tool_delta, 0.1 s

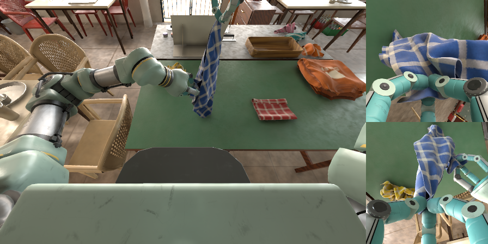R 116 143 452, -15 99 8, -84 -8 -54, 0, tips 0 -9 143, 6 5 141, -5 6 141. L 46 362 378, 64 68 35, 12 -54 83, 0, tips 0 9 143, 6 -2 142, -7 -2 142. Base. Head 0 58. Camera 1389, 0 85 53, 100 0 0

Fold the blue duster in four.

R483497516503496491522t500523484i476484478m524483478 L480489478513509490526t500478486i473515475m529515474 B500500500 E499499
